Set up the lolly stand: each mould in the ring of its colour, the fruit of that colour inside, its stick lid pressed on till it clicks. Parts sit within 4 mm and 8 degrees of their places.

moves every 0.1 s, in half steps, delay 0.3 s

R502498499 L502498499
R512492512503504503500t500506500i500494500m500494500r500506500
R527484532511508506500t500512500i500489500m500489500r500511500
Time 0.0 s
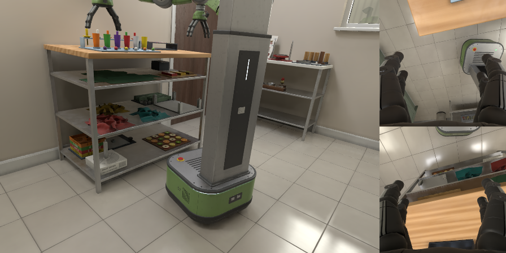C520 R513493682500600500418500443126t518426647i518574647m482574647r482426647e561458628 L392493568500600500582500557126t518574647i518426647m482426647r482574647e465455562

R539476551517512510500i500489500m500489500r500511500
R549470564521516513500t500509499i500489499m500489499r500511499
R554466570523520514500t500506500i500489500m500489500r500511500
R555464572527520512500t500506500i500489500m500489500r500511500e512516508
R549468568524518509500t500506500i500488500m500488500r500512500
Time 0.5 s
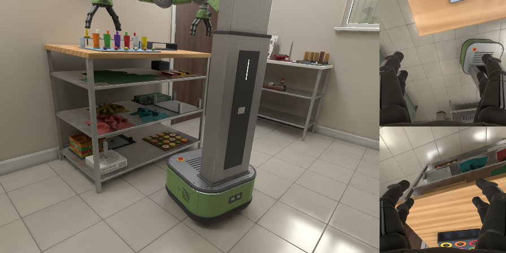C520 R519489690495599509414500449109t518438647i518563647m482563647r482437647e563460629 L392493568500600500582500557126t518574647i518426647m482426647r482574647e465455562

R541472556521514508500t500506500i500489500m500489500r500511500
R528480536515510504500t500507500i500489500m500489500r500511500
R513492514t500508500i500488500m500488500r500512500
Rt500509500i500488500m500488500r500512500
Rt500509500i500495500m500495500r500505500
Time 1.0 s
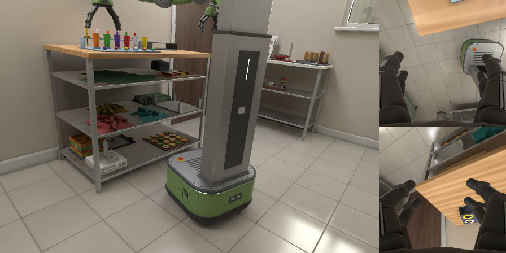C520 R531481708488595530407500463083t518447647i518546647m482546647r482454647e565465632 L392493568500600500582500557126t518574647i518426647m482426647r482574647e465455562

Rt500509500i500495500m500495500r500505500
Rt500510500
Rt500506499i500489498m500489498r500511498
R504498498501500502500t500522494i500465488m500465488r500535488
Rt500503500i500501500m500501500r500499500
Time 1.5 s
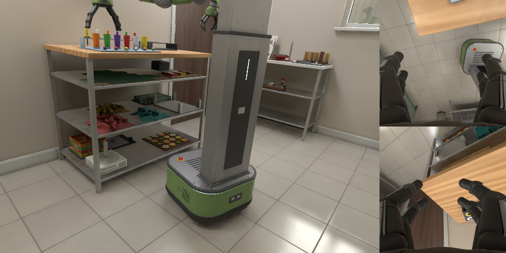C520 R531480709488594532407500464058t518460647i518535647m482535647r482465647e565465632 L392493568500600500582500557126t518574647i518426647m482426647r482574647e465455562

Ri500509502m500509502r500491502
hold
hold
B500500501
B503501507
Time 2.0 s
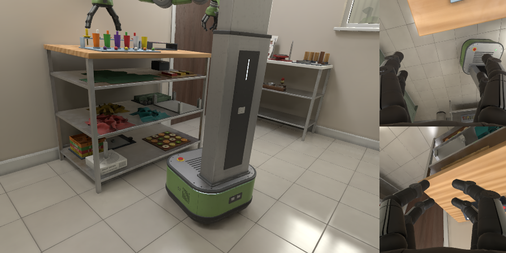C520 R531480709487594532407500464042t518469646i518527646m482527646r482473646e565466632 L392493568500600500582500557126t518574647i518426647m482426647r482574647e465455562

B507502519
B512503532
B516504544
B520505555
B523507564
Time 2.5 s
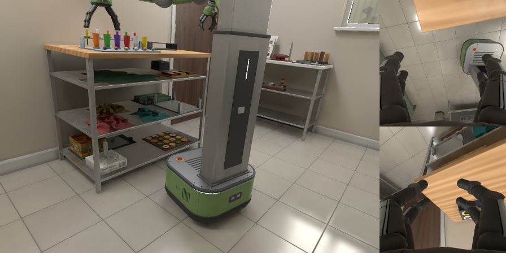C520 R523480710485594531409500459049t518468647i518532647m482532647r482468647e560466635 L391492561500600500579500561126t518574647i518426647m482426647r482574647e463455559

B525508570
B527508574
B528508576
B527509576
B526509574
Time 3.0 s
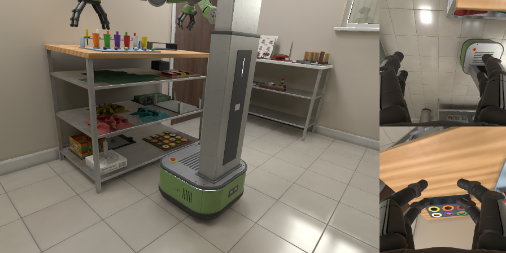C520 R479480709479594527421500439049t518468647i518532647m482532647r482468647e534466645 L387493533500600500562500578126t518574647i518426647m482426647r482574647e458455548

B525507570
B523506564
B520506555
B516505544
B511503532
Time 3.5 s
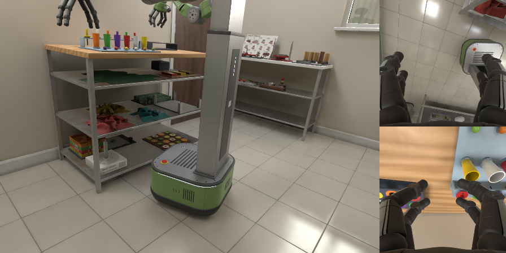C520 R432480695472594520440500420049t518468647i518532647m482532647r482468647e503466648 L391493501500600500539500592126t518574647i518426647m482426647r482574647e455455535

B507502520
hold
hold
hold
hold
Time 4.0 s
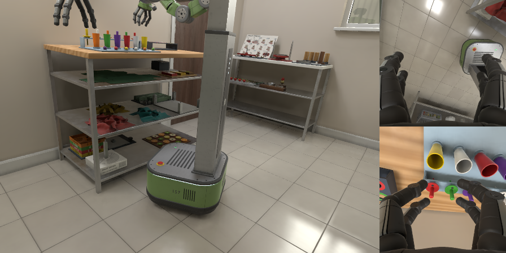C520 R415480685470594517449500414049t518468647i518532647m482532647r482468647e491466646 L394493488500600500529500596126t518574647i518426647m482426647r482574647e455455529

hold
hold
hold
hold
hold
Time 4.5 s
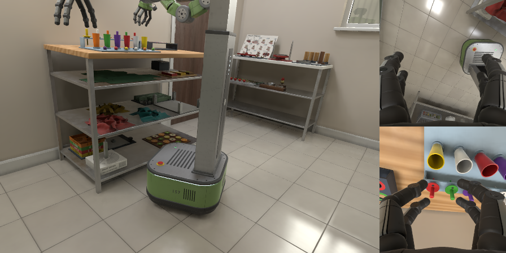C520 R416480686470594517449500414049t518468647i518532647m482532647r482468647e490466646 L395493489500600500529500596126t518574647i518426647m482426647r482574647e455455529

R508498508
R512500512
R509516511
R508534508
R508548508
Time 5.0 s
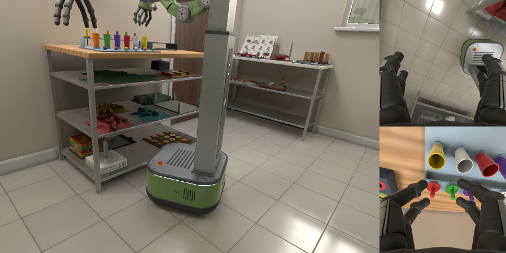C520 R417480687470594517449500414049t518468647i518532647m482532647r482468647e491466646 L395493489500600500529500596126t518574647i518426647m482426647r482574647e455455529

R508556508
R505550507
R503536503
R503518501
R504506500500502500500
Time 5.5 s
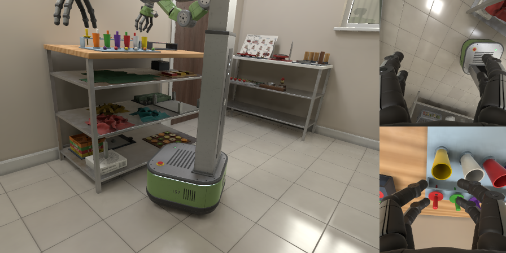C520 R418491689470594517449500414049t518468647i518532647m482532647r482468647e493471645 L394493489500600500529500596126t518574647i518426647m482426647r482574647e455455529

hold
hold
R500516500t500503500i500497500m500497500r500503500
R500534500t500508500i500492500m500492500r500508500
R502528499t500512500i500488500m500488500r500512500
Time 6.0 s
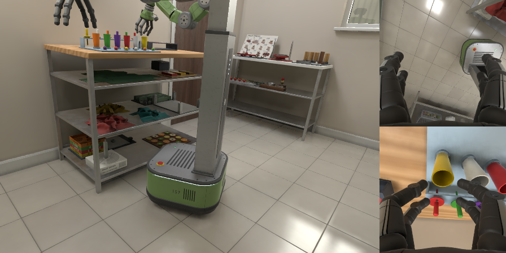C520 R418495689471594518448500414049t518468647i518532647m482532647r482468647e495474645 L394493489500600500529500596126t518574647i518426647m482426647r482574647e455455529

R502512499t500512500i500488500m500488500r500512500
R502504499t500501499i500498499m500498499r500502499
Rt500503498i500493497m500497498r500503498
R503502501t500507497i500487495m500494497r500506497
Rt500509497m500492497r500508497
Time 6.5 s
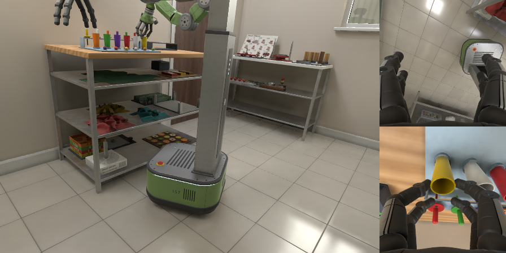C520 R418500689471594518448500414035t518476647i518526648m482521647r482479647e496476644 L394493489500600500529500596126t518574647i518426647m482426647r482574647e455455529

Rt500511497i500486496m500491497r500509497
Ri500486497m500494499r500506499
hold
Rm500499500r500501500
R503496501
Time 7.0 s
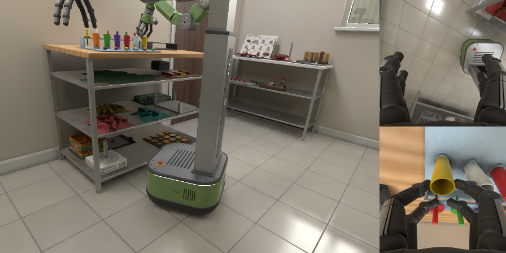C520 R418500689471594517448500414034t518475646i518525646m482512643r482488643e496477644 L394493489500600500529500596126t518574647i518426647m482426647r482574647e455455529

R503480501
R504464505
R511458521
R520460541
R530470565
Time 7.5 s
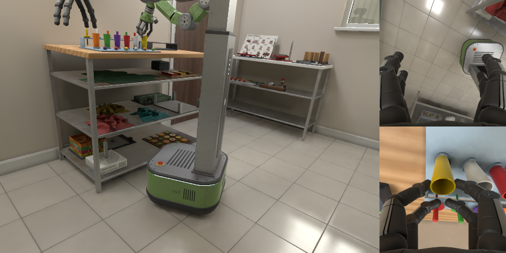C520 R418498689470594518448500414034t518476646i518525647m482511643r482489643e496476644 L394493489500600500529500596126t518574647i518426647m482426647r482574647e455455529

R539480586
R543484595
R544484597
R544482597
R543482595
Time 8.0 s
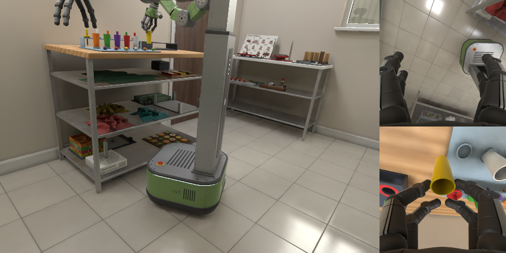C520 R426489708470594517449499414034t518476646i518525647m482511643r482489643e492471652 L395493489500600500529500596126t518574647i518426647m482426647r482574647e455455529

R542484593
R545488594502500499500
R545490594
R543490595e497474560
R543490595e500470561
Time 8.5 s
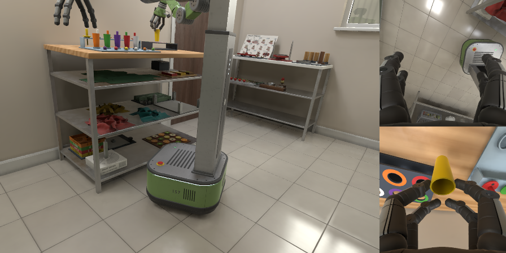C520 R437485733470594517449499414034t518476646i518525647m482511643r482489643e490465666 L395493489500600500529500596126t518574647i518426647m482426647r482574647e455455529

R543492595e503472564
R543492595e505472567
R543492595e507468567
R540496589e509466561
R539504581
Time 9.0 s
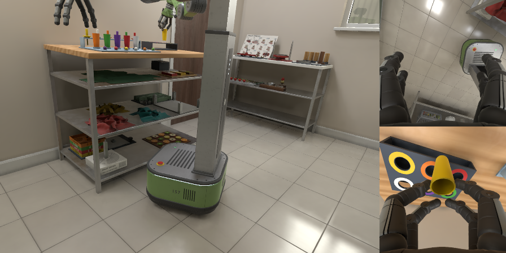C520 R448484760471594516449499414034t518476646i518525647m482511643r482489643e490457684 L395493489500600500529500596126t518574647i518426647m482426647r482574647e455455529

R528514560
R516520537
R507514517
hold
hold
